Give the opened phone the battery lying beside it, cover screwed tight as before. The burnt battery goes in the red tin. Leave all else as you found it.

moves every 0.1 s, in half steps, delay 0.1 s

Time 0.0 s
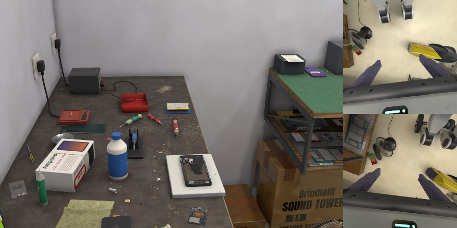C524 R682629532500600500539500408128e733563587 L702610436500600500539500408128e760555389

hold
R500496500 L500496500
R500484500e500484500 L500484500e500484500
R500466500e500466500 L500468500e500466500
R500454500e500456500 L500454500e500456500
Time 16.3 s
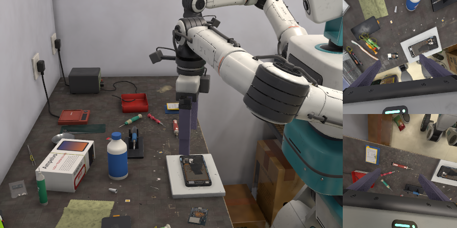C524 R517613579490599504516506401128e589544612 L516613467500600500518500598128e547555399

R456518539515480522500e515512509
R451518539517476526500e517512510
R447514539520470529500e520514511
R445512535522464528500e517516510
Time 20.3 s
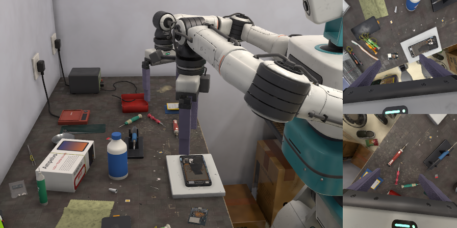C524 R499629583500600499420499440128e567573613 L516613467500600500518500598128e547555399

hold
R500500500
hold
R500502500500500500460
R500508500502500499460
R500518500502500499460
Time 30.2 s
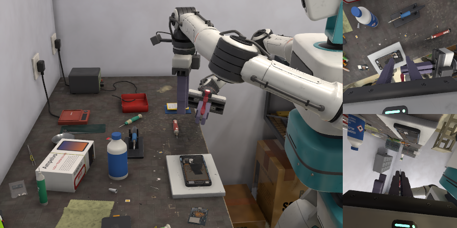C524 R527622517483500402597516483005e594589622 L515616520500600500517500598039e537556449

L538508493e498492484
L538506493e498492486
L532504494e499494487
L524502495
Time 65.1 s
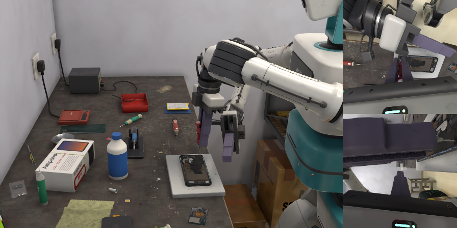C524 R544638487481505402516599502000e586604616 L530644520493600497542500409011e536558449

L496508501500386500500e508496520
L496508501500392500500e508496514
L498508501500434500500
L500508500501478502500
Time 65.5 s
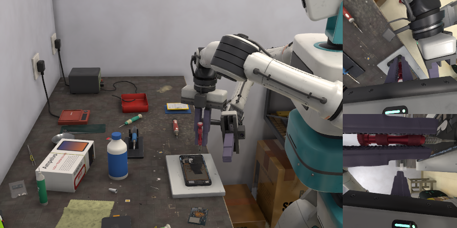C524 R544638487481505402516599502000e586604616 L529644521498600493594499467011e538557454

hold
hold
L500500500
L500494500500508500500
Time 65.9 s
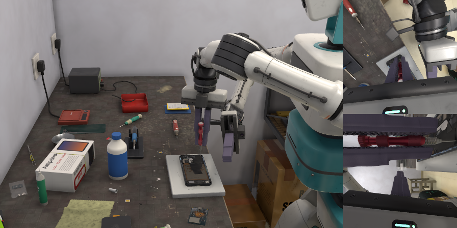C524 R544638487481505402516599502000e586604616 L529644521497600493596500471011e539556454

L501494497500548500500
L503498497499590498500
L502500499499608498500e491508484
L502500499500612500500
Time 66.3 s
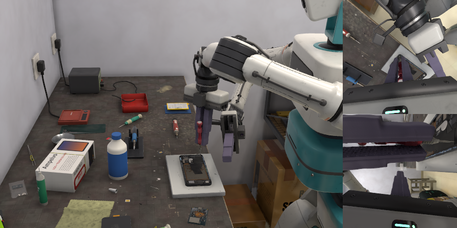C524 R544638487481505402516599502000e586604616 L530644521495600495572500431011e538557452

L501500497500614500500
L501500497500614500500e488512477
L500500496500612500500
L500500496500612500500
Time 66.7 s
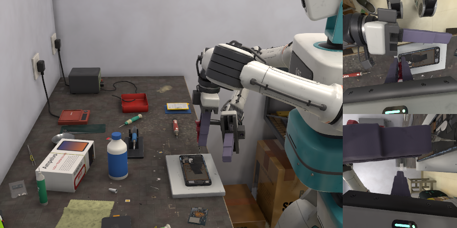C524 R544638487481505402516599502000e586604616 L530643520492600501493500400011e535559447

L499502496497614499500e492516480
L497500499497614499500
L497500499500612500500
L497500499500612500500e494518485
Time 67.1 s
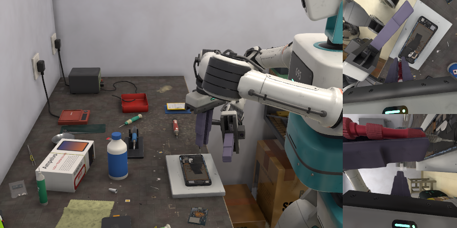C524 R544638487481505402516599502000e586604616 L529643520496600506419500441011e533563442

L497500499500614500500
L497500499500614500500
L496500500500614500500e497518499
L496500501500614500500
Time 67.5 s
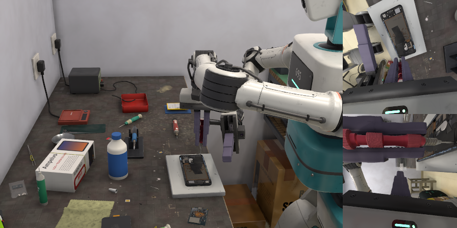C524 R544638487481505402516599502000e586604616 L529644519502600507403501524011e532569440

L499500503501614502500e501512513
L499502503501614502500
L499500503500614500500
L499500503500614500500e504508520
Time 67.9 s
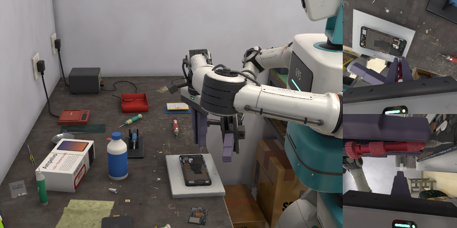C524 R544638487481505402516599502000e586604616 L528644520507600503457500590011e532572442

L499500503500614500500
L500500504500614500500
L500500504500612500500e506500521
L501500502500612500500
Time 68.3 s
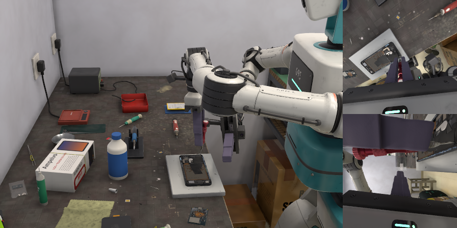C524 R544638487481505402516599502000e586604616 L528644520507600497542500591011e533574448

L503500501500614500500
L503500503500606500500e504498509
L501502502500566500500
L500504500
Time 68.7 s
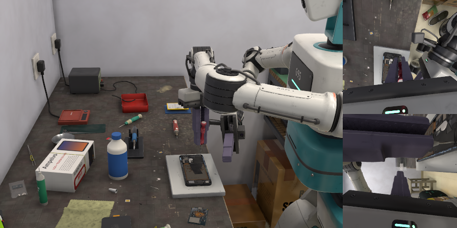C524 R544638487481505402516599502000e586604616 L529644521502600493594501534011e534574451

L500508500
L500510500
hold
hold
L497508499502452499500
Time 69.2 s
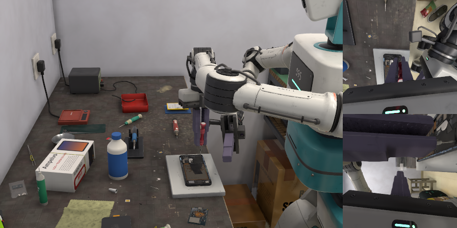C524 R544638487481505402516599502000e586604616 L529644521502600493595501530011e534574451

L497508499502404499500
L497508499500386500500e496502491
L497508499500384500500e496494484
L499508496500384500500e494500479
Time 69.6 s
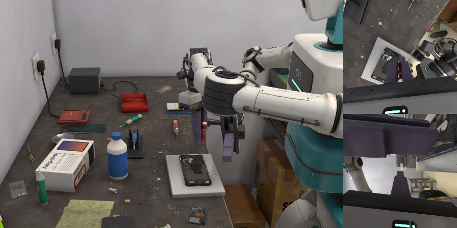C524 R544638487481505402516599502000e586604616 L528644521506600495564500577011e533575449

L499508496500384500500e494500479
L500508496500384500500e494494474
L500508496500386500500e495492476
L503508497500386500500
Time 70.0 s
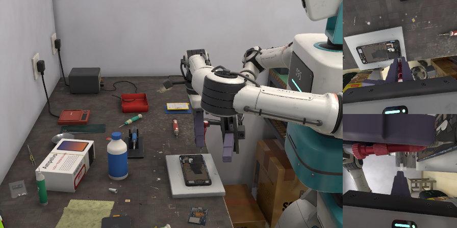C524 R544638487481505402516599502000e586604616 L528644520507600502482500598011e532573444

L503508497498384501500
L504508499498384501500e499488487
L504508499499384498500e500486489
L504508499501384497500e501484497
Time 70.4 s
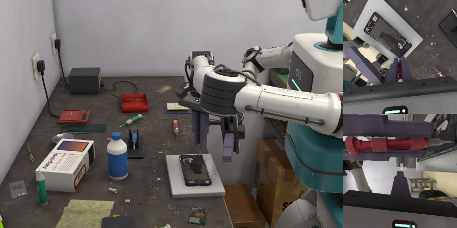C524 R544638487481505402516599502000e586604616 L529644519503600507413499549011e531571440

L504508499499384498500e503484501
L504508500499384498500e504484509
L504508500500384500500e506482515
L503508503500386500500e507482519
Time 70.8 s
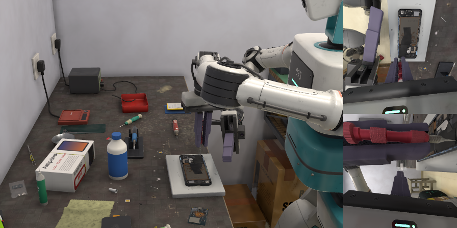C524 R544638487481505402516599502000e586604616 L529644519497600507407500464011e532566440

L503508503499386498500e507488523
L501508504499384498500e509488527
L501508504502384499500e510486524
L501508502502384499500e509490522
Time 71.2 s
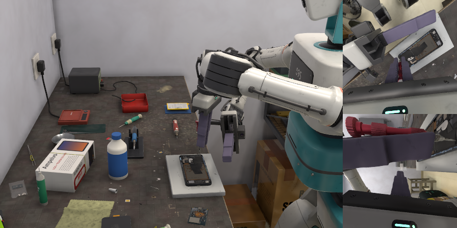C524 R544638487481505402516599502000e586604616 L530644520493600502467499406011e534562445

L499508503502384499500e508496525
L499508503500384500500e510494524
L499508503500384500500e509494522
L498508501500386500500e507496519
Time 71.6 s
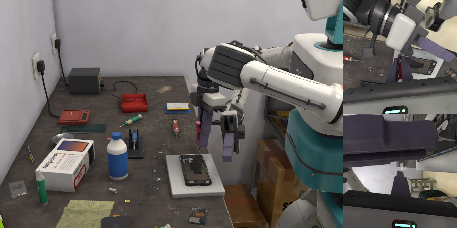C524 R544638487481505402516599502000e586604616 L530644521494600496552500414011e536560451

L498508501500394500500e506496510
L498508501500432500500e504498505
hold
hold
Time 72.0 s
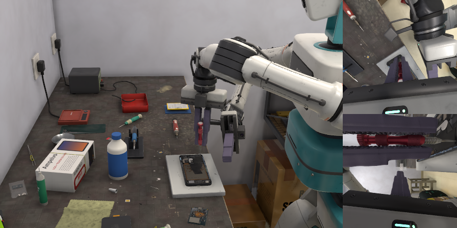C524 R544638487481505402516599502000e586604616 L529644521498600493595500469011e538558454

hold
L500500500500498500500
L499494498500506500500
L502494499502548499500
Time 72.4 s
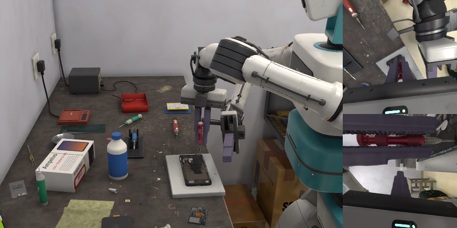C524 R544638487481505402516599502000e586604616 L529644521498600493596500470011e538558454

L504498499502592499500
L501500497500610500500e492506486
L501500497498612501500
L501500497500612500500
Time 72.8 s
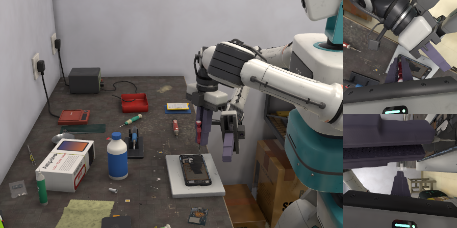C524 R544638487481505402516599502000e586604616 L529643521494600496555500416011e536559451

L501500497499612498500e490510476
L501500497499612498500
L501500497500614500500
L499500498500614500500e492514480
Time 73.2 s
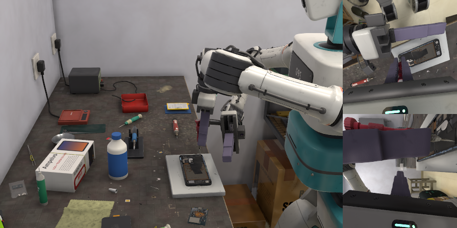C524 R544638487481505402516599502000e586604616 L530643520493600502472500404011e534562445

L497500499500612500500
L497500499500612500500
L497502497500614500500e495516487
L497500499500614500500
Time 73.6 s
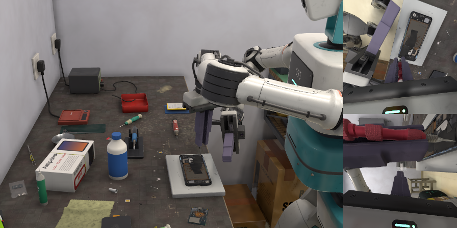C524 R544638487481505402516599502000e586604616 L529643520498600507408501460011e532566441

L497500499500614500500
L497500499501614502500
L496500501501614502500e500512511
L499500503498614501500
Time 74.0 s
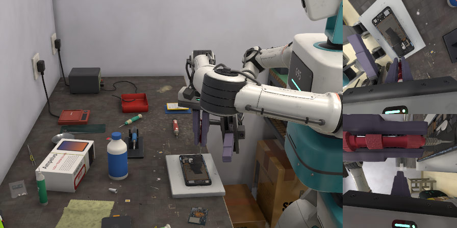C524 R544638487481505402516599502000e586604616 L529643519503600507411500545011e531571440

L499500503498614501500
L497500503500614500500e504508520
L499500503502612499500
L499500503502612499500
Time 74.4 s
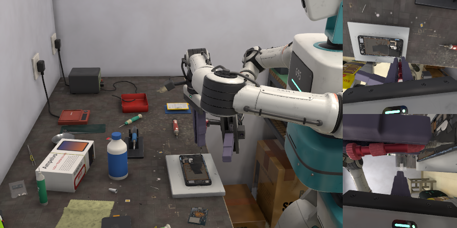C524 R544638487481505402516599502000e586604616 L528643520507600501477500597011e532573444

L499500503500614500500e506504519
L501500504500614500500
L501500504501614502500
L501502502500614500500e505496513
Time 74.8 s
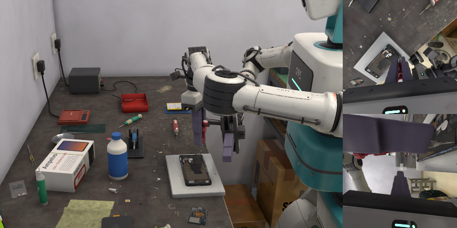C524 R544638487481505402516599502000e586604616 L528643521506600495560500580011e533575449

L501500502500606500500
L501502502500564500500
L503504501500522500500
L500508500
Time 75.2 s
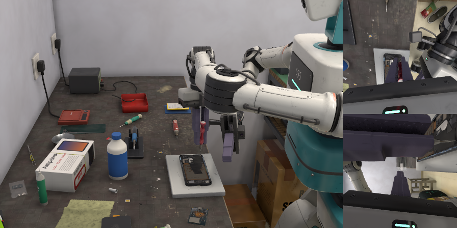C524 R544638487481505402516599502000e586604616 L528644521502600493595500530011e534574451

L500510500
hold
hold
L499508498500450500500
L497508499500402500500e497504488
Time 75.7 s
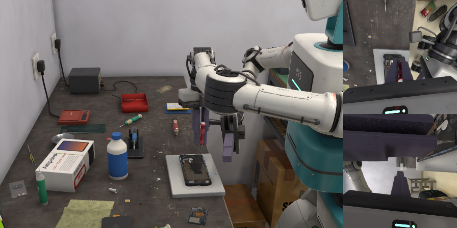C524 R544638487481505402516599502000e586604616 L528644521502600493596501530011e534575451

L497508497502388499500e495500487
L499508496500386500500e494502481
L499508496500384500500e494504479
L501508497500384500500e494500474
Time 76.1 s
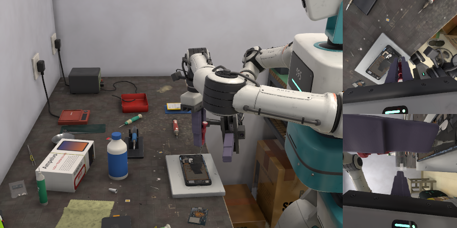C524 R544638487481505402516599502000e586604616 L528644521506600497546500589011e533575448

L501508497500384500500e495494476
L501508497500384500500
L503508497500384500500
L504508499500384500500e497492482
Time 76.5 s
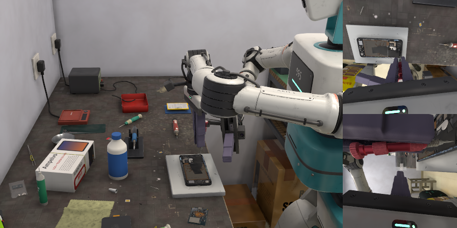C524 R544638487481505402516599502000e586604616 L528644520506600503461500592011e532574443

L504508499499384498500e498490486
L504508499501384497500e499486487
L504508500502386499500
L504508500500386500500
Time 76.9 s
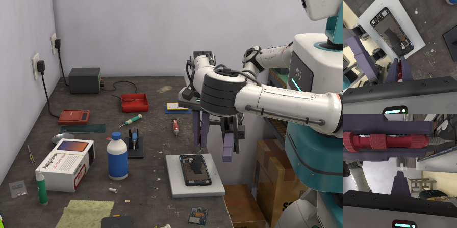C524 R544638487481505402516599502000e586604616 L529644519502600507404500529011e531570440

L503508503499384498500e504486509
L503508503499384498500e505484513
L503508503500384500500e507484517
L501508504502384499500e507484517
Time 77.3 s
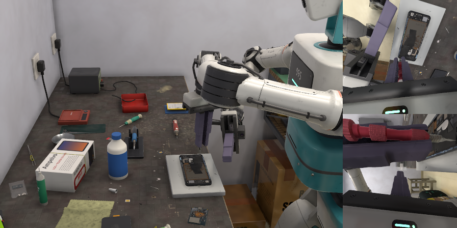C524 R544638487481505402516599502000e586604616 L529644520496600506416500445011e532567441

L501508504502384499500e507488523
L500508504502384499500e507492523
L500508504500386500500e510490524
L499508503502386499500e509490522
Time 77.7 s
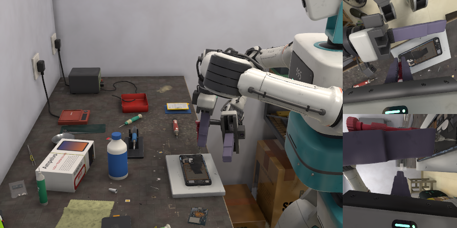C524 R544638487481505402516599502000e586604616 L530644520492600501489500401011e534563446

L499508503502384499500
L497508503500384500500
L496508501500384500500
L496508500501392502500e506492510
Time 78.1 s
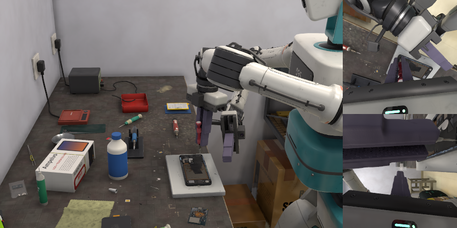C524 R544638487481505402516599502000e586604616 L529644521495600494569499428011e536561452

L497508499501432502500
hold
L499508498500496500500
hold
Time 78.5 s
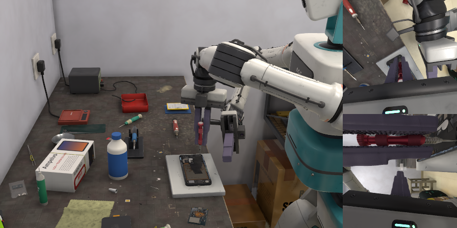C524 R544638487481505402516599502000e586604616 L529644521498600493596500471011e537560453

hold
L500506500
L500504500
hold
L500502500
L500500500
L500496500
L500492500
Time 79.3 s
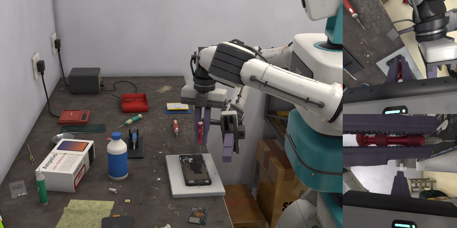C524 R544638487481505402516599502000e586604616 L529644521498600493596500471011e537560453

L500488500500506500500
L504486500500538500500
L508488499500572500500
L511492500500586500500e496500491
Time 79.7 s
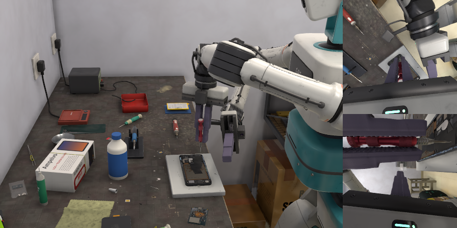C524 R544638487481505402516599502000e586604616 L530641521496600494588500452011e537559452

L513496501500590500500e496500491
L516498502499590498500e496502489
L516500502499590498500
L513504499500590500500
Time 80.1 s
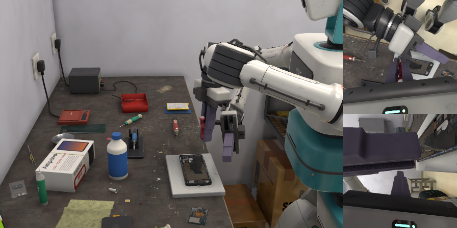C524 R544638487481505402516599502000e586604616 L533640522493600497537500407011e536559450

L508508499500582500500
L504506499500550500500
hold
L500500500500502500500
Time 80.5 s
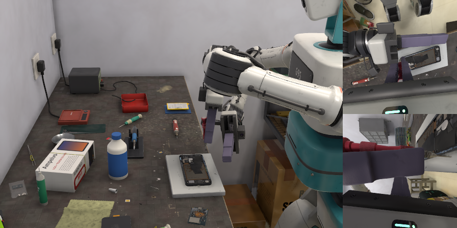C524 R544638487481505402516599502000e586604616 L534642521493600501489500401011e534562447

hold
hold
L500500500500544500500e499498492
L501500497500588500500
L499500498500600500500
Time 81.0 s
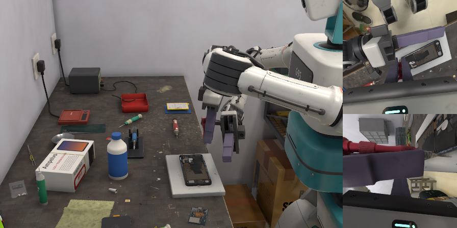C524 R544638487481505402516599502000e586604616 L534642521493600503466500406011e534562446

L497500499500600500500
L499500498498602501500e495512487
L499500498498602501500
L497500499500602500500
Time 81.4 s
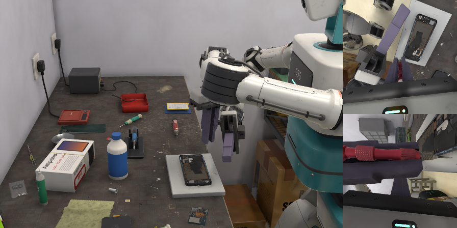C524 R544638487481505402516599502000e586604616 L534642521497600507410500457011e532566442

L496500500500602500500
L497500499500602500500e498512501
L498500501500602500500
L498500501500600500500
